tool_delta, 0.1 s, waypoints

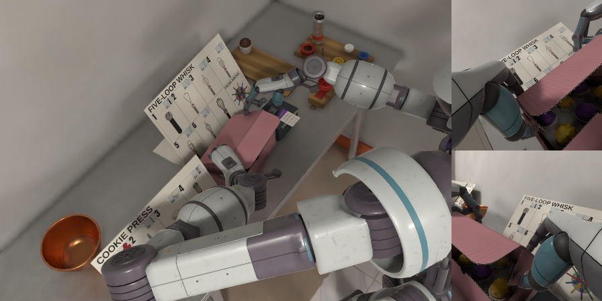R -17 1217 1017, -45 82 -36, -89 -42 15, 29, tips 21 24 154, 22 93 155, 9 54 93. L -135 1215 814, -25 87 42, 53 48 -70, 29, tips 22 -24 153, 22 -93 155, 9 -54 93. Base. Camera 2159, -8 81 58, 99 10 0

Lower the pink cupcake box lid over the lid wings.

R499484510498500498498t501501500i500497500m500499500 L503518511508501502499t500500500i500501499m500500500 B501500500
